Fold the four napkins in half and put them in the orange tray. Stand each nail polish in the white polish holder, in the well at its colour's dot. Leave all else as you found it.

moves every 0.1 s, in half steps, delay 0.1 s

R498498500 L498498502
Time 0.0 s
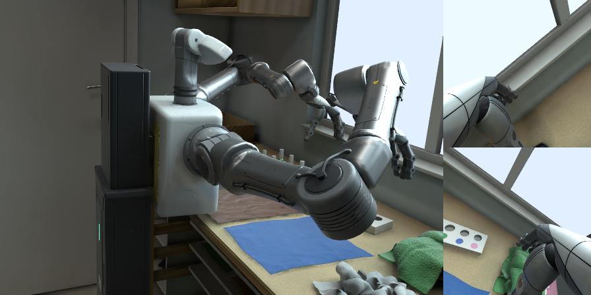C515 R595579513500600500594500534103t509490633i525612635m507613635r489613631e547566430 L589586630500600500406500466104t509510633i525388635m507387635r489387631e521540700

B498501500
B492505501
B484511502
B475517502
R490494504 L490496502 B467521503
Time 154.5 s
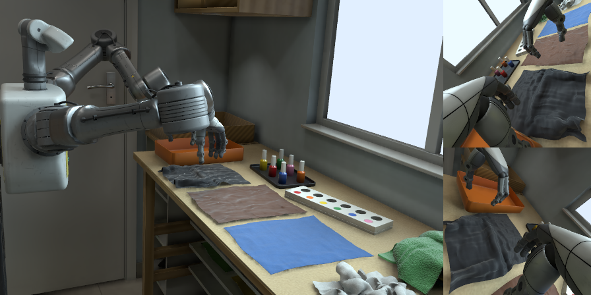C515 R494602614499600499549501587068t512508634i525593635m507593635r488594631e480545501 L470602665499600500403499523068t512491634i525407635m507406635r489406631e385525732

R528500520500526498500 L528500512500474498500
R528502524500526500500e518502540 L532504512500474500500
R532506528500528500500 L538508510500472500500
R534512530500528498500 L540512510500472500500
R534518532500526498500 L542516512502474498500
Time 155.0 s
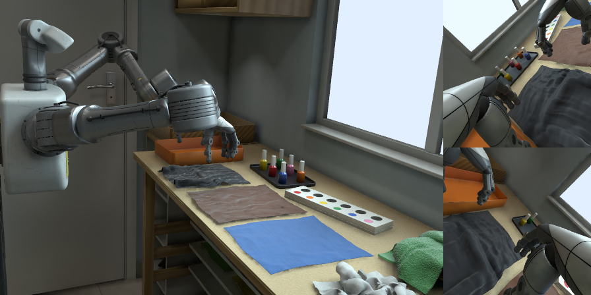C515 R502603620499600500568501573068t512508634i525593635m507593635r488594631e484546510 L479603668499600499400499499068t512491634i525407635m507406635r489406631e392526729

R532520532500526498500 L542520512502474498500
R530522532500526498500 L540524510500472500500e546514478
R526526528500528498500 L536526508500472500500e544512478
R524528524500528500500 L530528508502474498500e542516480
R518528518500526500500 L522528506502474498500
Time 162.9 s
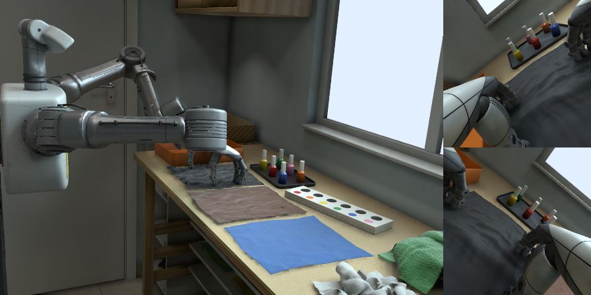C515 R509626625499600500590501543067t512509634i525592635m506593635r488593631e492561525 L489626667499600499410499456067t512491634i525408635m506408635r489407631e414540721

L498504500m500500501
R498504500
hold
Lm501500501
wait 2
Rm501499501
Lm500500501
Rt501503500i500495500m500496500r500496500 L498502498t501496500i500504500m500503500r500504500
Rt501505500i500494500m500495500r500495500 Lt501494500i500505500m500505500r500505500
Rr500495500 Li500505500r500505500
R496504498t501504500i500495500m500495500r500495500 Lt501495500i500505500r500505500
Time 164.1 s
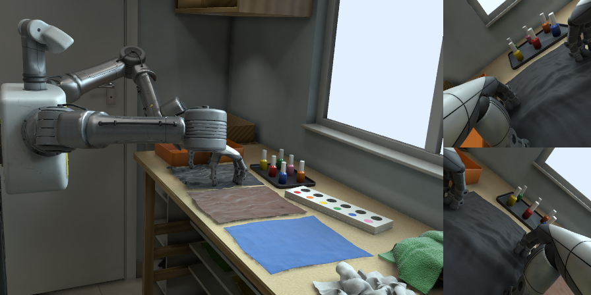C515 R510626625500600500590500543060t512513634i525587635m506591635r488589631e492561525 L489626667500600499410499456060t513487634i525411635m507409635r489411631e414540721

Rt501504500i500495500m500500501r500495500 Lt501496500i500505500m500505500r500505500
Rt501504500r500495500 Lt501496500i500505500r500505500
Rt501504500i500496500r500495500 Li500505500m500505500r500505500
Rt501504500i500496500r500495500 Lt500497500i500505500m500505500r500505500
Rt501504500i500496500r500495500 L498504500t500497500i500505500r500505500
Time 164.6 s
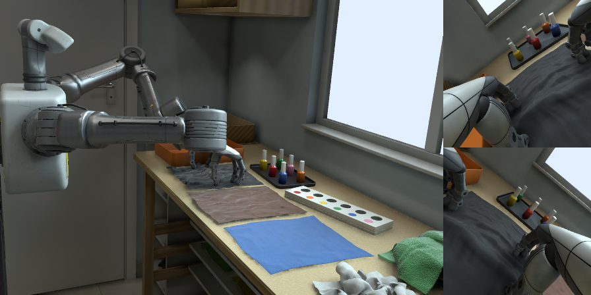C515 R509626625500600500590500543052t513518634i525581635m506592635r488582631e492561525 L489626667500600499410499456050t513481634i525416635m507415635r489418631e414540721

Ri500496500r500495500 Li500505500m500505500r500505500
Rt501503500i500496500r500496500 Lt500497500i500505500r500505500
R498506500t500503500i500496500r500496500 Lt500497501i500505500m500504501r500505500
Rt501503500i500496500r500496500 Li500506500m500505501r500505500
Rt501503500i500496500r500496500 Lt500497500m500505500r500505500
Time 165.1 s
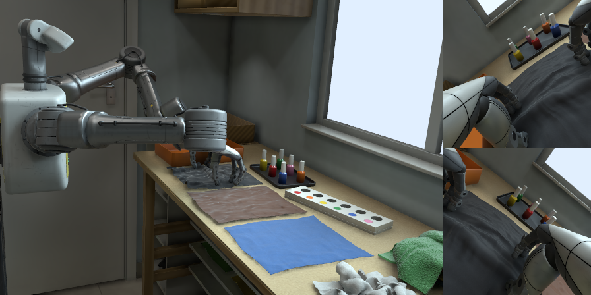C515 R509626625500600500590500543044t514522634i525575635m506591635r488575631e492561525 L489626667500600499410500456042t514477634i525419636m507420635r489426631e414540721

Rt501504500r500496500 L496506498t501495500i500506500m500501500r500505500
R498504498i500496500r500496500 Lt501495500i500506500r500505500
Rt501504500r500496500 Lt501496500r500505500
Rt501504500i500496500r500496500 Lt501496500i500502499r500505500
Ri500496500r500496500 L496504498t501495500r500505500
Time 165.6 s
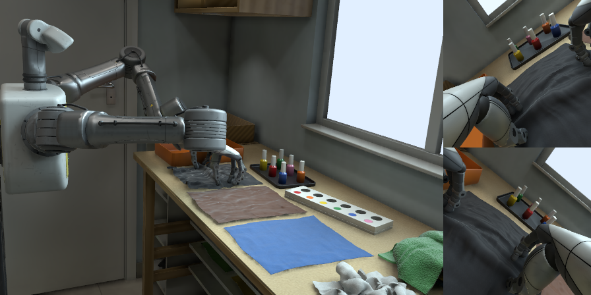C515 R509626625500600500590500543038t515526634i525569635m506592635r488568631e492561525 L489625667500600499410500456033t515471634i525424636m507421635r489434631e414540721

Rt501504500r500496500 Lr500505500
Ri500496500r500496500 Lt501496500r500505500
R498506500t501504500i500496500r500496500 L498504500t501496500i500499500r500505500
Rt501504500i500496500r500496500 Lt501496500r500505500
Ri500496500r500496500 Lt501496500r500505500
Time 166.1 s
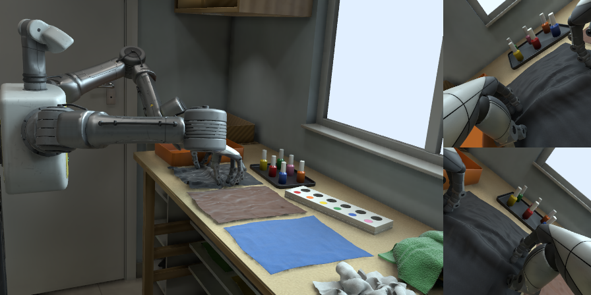C515 R509626625500600500590500543031t515530634i525564635m506592635r488562631e492561525 L489626667500600499410499456028t516466634i525425635m507420635r489441631e414540721

R498504500t501504500i500496500r500496500 L498506500t501495500r500505500
Rt501504500i500496500r500495500 Lt501494500i500499500r500505500
Rt501504500i500495500r500495500 Lt501493499
R498506500t501504500i500495500r500495500 L498504500t501492499
Rt501505500i500494500r500495500 Lt501492499
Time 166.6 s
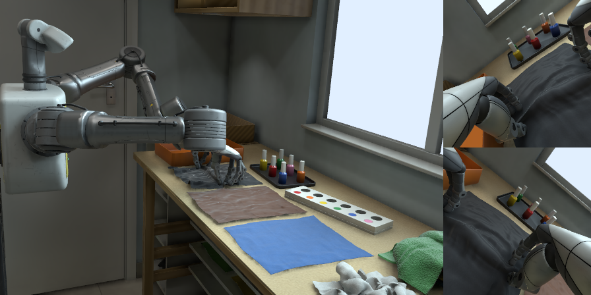C515 R509625625500600500590500543025t516534635i525559636m506592636r488555631e492561525 L489625666499600499410499457026t516464635i525423635m507420636r489448632e414540721

Rt501505500i500493499
R498506498t501506500i499499499 L498504500t501496500i500499500
Rt501506498i498495498m500498499r500515500 Lt501495500
R500504500t501511496i498494498m500494499r500514500 Lt501494500
R500504500t502516494i499493497m500493499 Lt501493500
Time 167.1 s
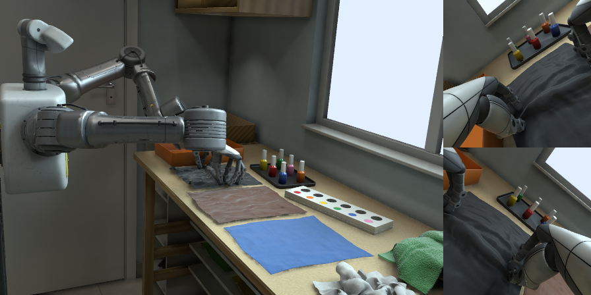C515 R509625625499600500590500543018t516537635i524551635m506592636r488554631e492561525 L489625666499600499410499457020t517457635i525422635m507420635r489448632e414540721

Rt502516495 Lt501494498i500502500m500502500r500482500
R498504500t501514496 Lt502487495i499506499m500504499r500480500
Rt500510497 L500504500t502482493i499509499m500506499
Rt500509497 L500502500t502485494
R496504498t500510496 Lt500492497
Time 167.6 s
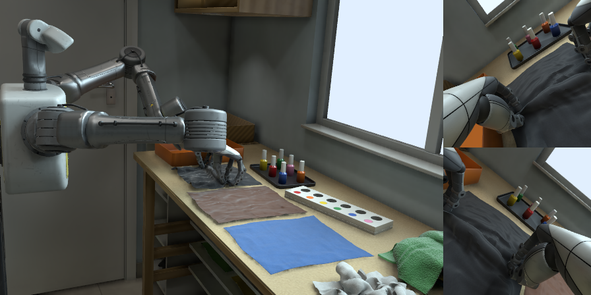C515 R510626625500600500590500543009t517544633i525552635m506587634r488565631e492561525 L489626667499600499410499456004t519446632i524428634m507423635r489430632e414540721

Rt500510496m500498500 L496502500t500495498
Rt500510496 L498504500t500495498i500504499
R498506500t500509497 Lt500495498m500503499
Rt500509497 Lt500494498
R498504500t500509497 Lt500494498
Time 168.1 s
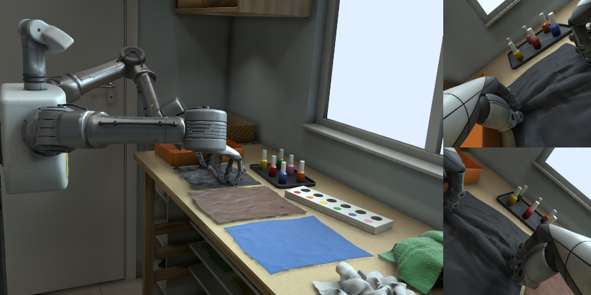C515 R509626625500600500590500543009t518544633i525552635m506586634r488565631e492561525 L489626667499600499410499456000t520443631i525428635m507425635r489428632e414540721

Rt500510496 L498504500t500495498
Rt500510496 Lt500494498i499505499r500501500
R498506500t500510496 Lt500494497
Rt500509497 Lt500494497
Rt500509497 Lt500494497
Rt500509497 Lt500494498
Rt500510496 Lt500494498
Rt500510496 Lt500494498
Rt500510496 Lt500494497i500506499
R500500500500500500500t500509497 L498506500t500494497
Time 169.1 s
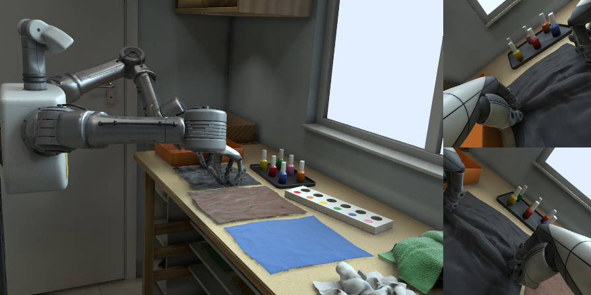C515 R510626625500600500590500543008t518544633i525552635m506585634r488565631e492561525 L489626667500600499410499456000t520443632i525428635m507427634r489429632e414540721

Rt500509497 Lt500494497
Rt500509497 Lt500494498
R498500500t500510496 Lt500494498
R498498500t500510496 Lt500494497
Rt500510496 Lt500494497
Rt500509497 Lt500494497r500501500
Rt500509497 Lt500493497
Rt500509497 Lt500493497
R498502500t500507498i498494498m500498501 Lt500493497
R498504500t499499499i500503500m500493501r500503500 Lt500493497
R496500498498498502500t498489501i500515501m500488501r500506500 Lt500493497
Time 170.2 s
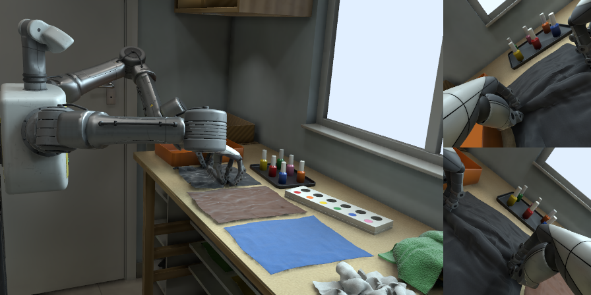C515 R510626625500600500590500543008t517544633i525553635m506584635r488566631e492561525 L489626667500600499410499456000t520443632i525428635m507427634r489430632e414540721

R496492498t498487501i500517500m500487500r500506500 Lt500493497
R496482498i500516500m500488500 Lt500493497
R498474496i500511499m500492499 Lt500493497
R496478496i499504500m500498500 Lt500493497
Rt500499500m500501500 Lt500493497
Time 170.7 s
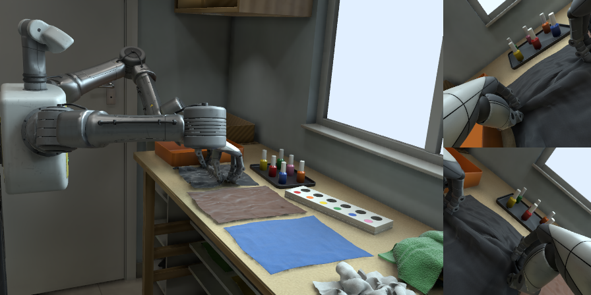C515 R509622624499600499590501544022t515531634i525571635m506569635r488572631e491559524 L489626667500600499410499456000t520443632i525428635m507427634r489430632e414540721

Rm500502500 Lt500493497
R500498500 Lt500493497
Lt500493497
Lt500493497
Lt500493497
Lt500493497
R500500500 Lt500493497
Lt500493497
Lt500493497
Lt500493497
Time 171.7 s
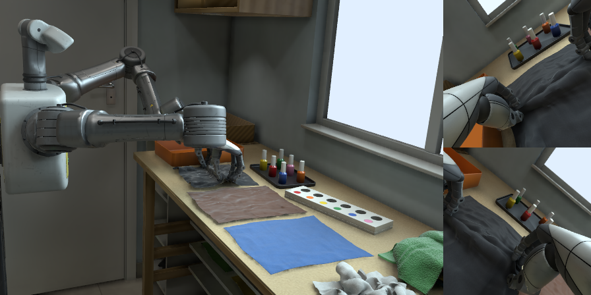C515 R509622624499600499590501544024t515531634i524572635m506571635r488572631e491559524 L489626667500600499410499456000t520443632i525428635m507427634r489430632e414540721

Lt500493497
Rt499495501i500506501m500497498r500499500 Lt500493497
Rt497483503i498519503m499484485r500487492 Lt500493497
Rt495470501i496532501m500475464r500475474 Lt500493497
Rt495466498i495533498m501481453r500473453 Lt500493497
Rt496475497i493522496r501484453 Lt500493497
Rm501499484 Lt500493497
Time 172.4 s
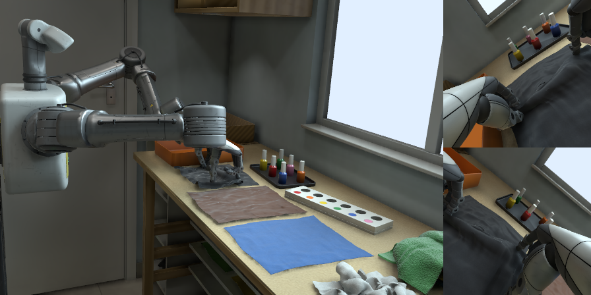C515 R509622624499600499590501544067t509494634i519609635m507546588r489542586e491559524 L489626667500600499410499456000t520443632i525428635m507427634r489430632e414540721

Ri497503499m500500494r500502487 Lt500493497
Rm500501495r500502494 Lt500493497
Lt500493497
Lt500493497
Lt500493497
Rt501505501i500494501 Lt500493497
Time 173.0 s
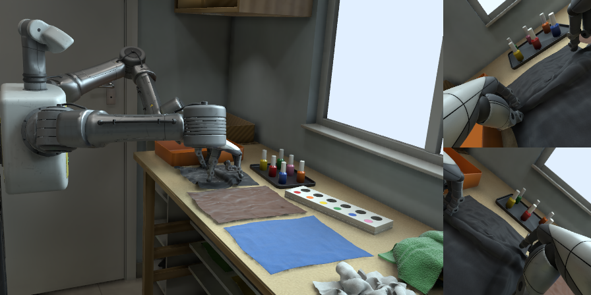C515 R509622624499600499590501544073t509490633i516612634m507547580r489544571e491559524 L489626667500600499410499456000t520443632i525428635m507427634r489430632e414540721

Rt501509501i500491501 Lt500493497
Rt502511501i500489501 Lt500493497
Rt502511500i500490500 Lt500493497
Rt502510500i500489500 Lt500493497
Rt502511500i500489500 Lt500493497
Rt500504500i500497500 Lt500493497
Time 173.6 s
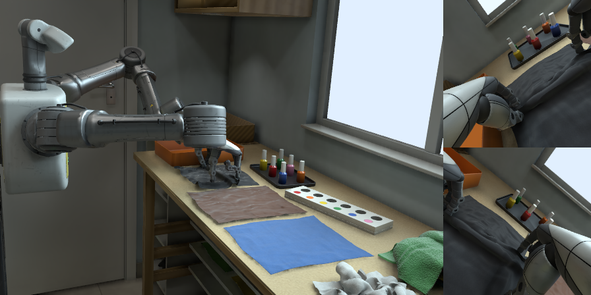C515 R509622624499600499590501544050t511505634i516596635m507547580r489544571e491559524 L489626667500600499410499456000t520443632i525428635m507427634r489430632e414540721

Rt500508500i500493500m500500498r500500498 Lt500493497
Rt500501500i500498500m500500501r501500500 Lt500493497
Ri500499500m500500501 Lt500493497
Rt500506500i500494500m500499500r501500500 Lt500493497
R498506500t500501500i500501500m500499500r500500501 Lt500493497
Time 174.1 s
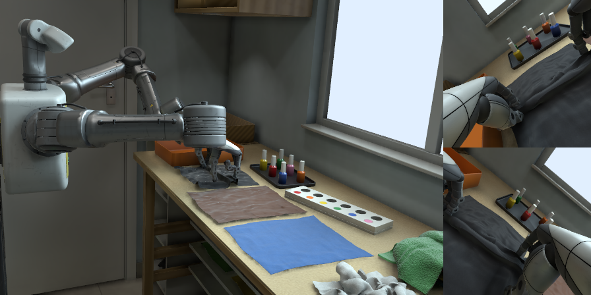C515 R509622624499600499590501544039t512512634i516589636m507547580r490543571e491559524 L489626667500600499410499456000t520443632i525428635m507427634r489430632e414540721

R498514500i500501500m499500500 Lt500493497
R500516500i500503500m500500501 Lt500493497
R500514500 Lt500493497
R498512500 Lt500493497
R498508500 Lt500493497
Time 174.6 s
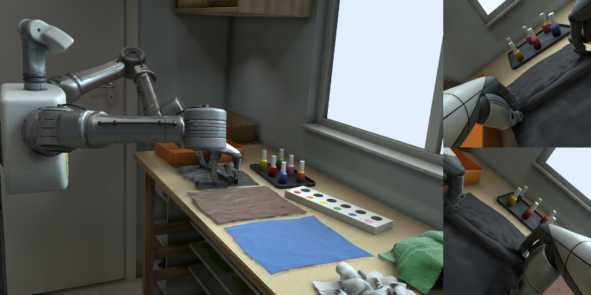C515 R509624624499600499590501544038t513514634i516589636m507547580r490543572e492561524 L489626667500600499410499456000t520443632i525428635m507427634r489430632e414540721

Lt500493497
Lt500493497
Lt500493497
Lt500493497
Lt500493497
R498502500 Lt500493497
Lt500493497
Lt500493497
R500504498 Lt500494497
Lt500493497
Rt500501500i500498500 Lt500493498
R500502500t501504500i500495500 Lt500493498
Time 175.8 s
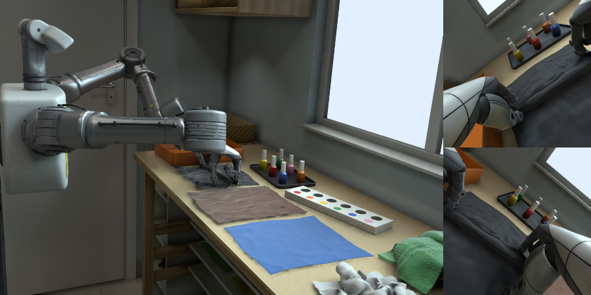C515 R509626624499600500590501544037t513514634i516588635m507547581r490544572e492562524 L489626667500600499410499456000t520443632i525428635m507427634r489430632e414540721

Lt500494497
R502502500i500495500 Lt500493497m500501500
R502504500t500502500i500495500 Lt500493497
Ri500495500 Lt500493497
R500502500t500502500i500495500 Lt500493497
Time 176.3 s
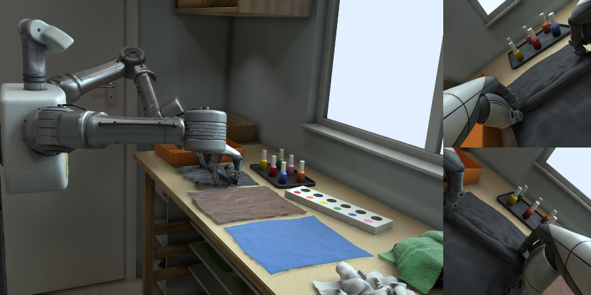C515 R510625625499600500590501544032t513518634i516585636m507547581r490544572e492562524 L489626667500600499410499456000t520443632i525428635m507428634r489430632e414540721

R500504500t500503500i500495500 Lt500493497
R502504500i500495500 Lt500493497
Rt500503500i500494500 Lt500493497
R500504500t500503500i500494500 Lt500493497
R500504500t501504500i500494500 Lt500493497
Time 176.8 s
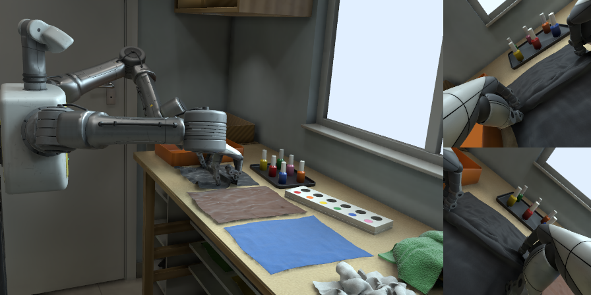C515 R511625625500600500590501544026t514521634i516581636m507547581r490544572e492562525 L489626667500600499410499456000t520443632i525428635m507428634r489430632e414540721

R502504500i500493500 Lt500493497
Rt501504500i500493499 Lt500493497
R500504500t501504500i500492499 Lt500493497
R500504500i500492499 Lt500493497
Rt500504500i500494500 Lt500493497
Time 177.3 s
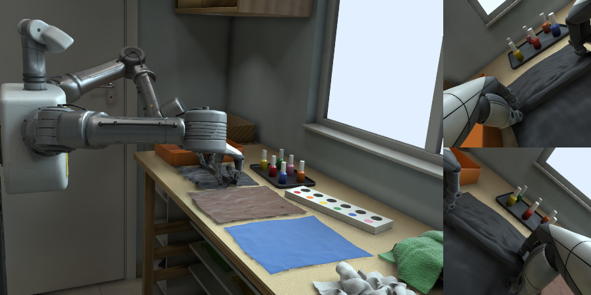C515 R511625625499600500590501544018t515527634i516576636m507546580r490544572e492562525 L489626667500600499410499456000t520443632i525428635m507428634r489430632e414540721

R500504500t500504500i500494500 Lt500493497
R500504502i501493500 Lt500493497
R502504502t501504500i501492499 Lt500493497
Rt501504500i501492499 Lt500493497
Ri501492499 Lt500493497
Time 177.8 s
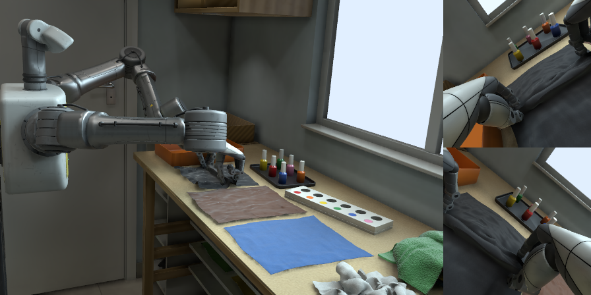C515 R512625626499600500590501544010t516532634i516572636m507546580r490544572e492562525 L489626667500600499410499456000t520443632i525428635m507428634r489430632e414540721

R496502500t501504500 Lt500493497
Ri501492499 Lt500493497
Rt501504500 Lt500493497
R498502500t501504500i501494500 Lt500493497
Lt500493497
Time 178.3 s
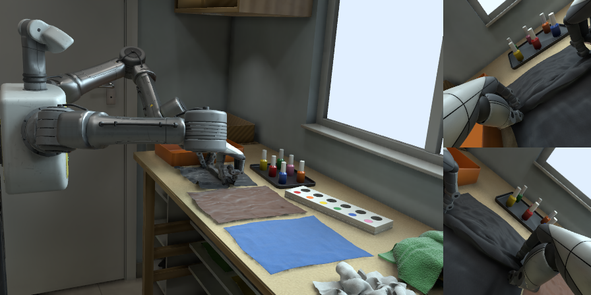C515 R512625626499600499590501544002t516538634i517566636m507547580r490544572e492562525 L489626667500600499410499456000t520443632i525428635m507428634r489430632e414540721

Rt501504500i501494500 Lt500493497
Ri501492499 Lt500493497
Rt501504500i501491499 Lt500493497
Rt501504500i501491498 Lt500493497
Ri501492498 Lt500493497
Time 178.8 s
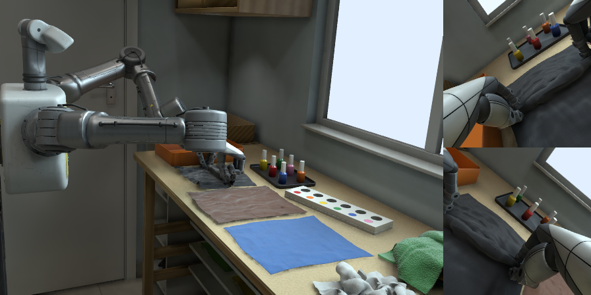C515 R512625626499600500590501544000t517542634i517561637m507547580r490544572e492562525 L489626667500600499410499456000t520443632i525428635m507428634r489430632e414540721

Rt501504500i501493498 Lt500493497
Rt501505500 Lt500493497
Lt500493497
Rt501504499i501495499 Lt500493497
Rt501509497i502489497m500500498r500500498 Lt500493497
Rt502515494i503483494m500500496r500500497 Lt500493497
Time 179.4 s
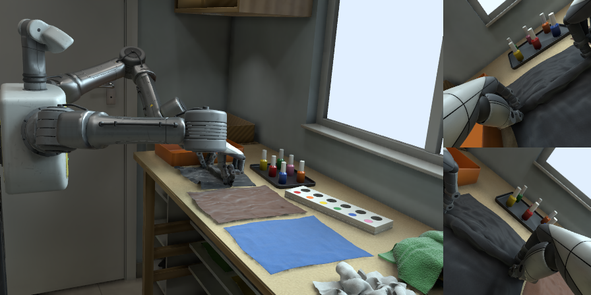C515 R512625626499600499590501544000t517543635i518559637m507547580r490544572e492562525 L489626667500600499410499456000t520443632i525428635m507428634r489430632e414540721

Rt502518494i503481493r500500497 Lt500493497
Rt502518494m500500496r500500497 Lt500493497
Rt502518494m500500497r500500497 Lt500493497
Rt502518493m500500497r500500497 Lt500493497
Rt502518493m500500497r500500497 Lt500493497
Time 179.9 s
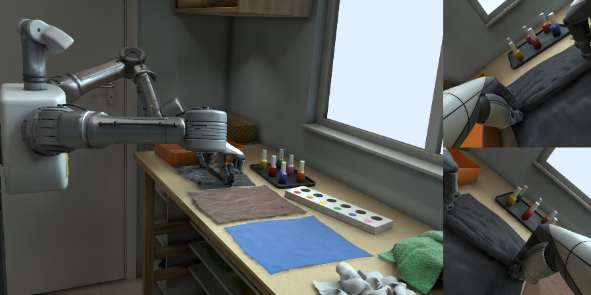C515 R512625626499600499590501544000t517543635i517558636m507547575r490544567e492562526 L489626667500600499410499456000t520443632i525428635m507428634r489430632e414540721

R498500500t502518493m500500497r500500497 L498502498t500493497
R498496500t502518494m500500497r500501497 L498498498t500493497
R498488498t502518494m500500497r500501497 L498488498t500493497
R496476498t502518494m500501497 L498478498502500500500t500493497
R496468500502500498500t502518493r499501498 L498468500t500493497
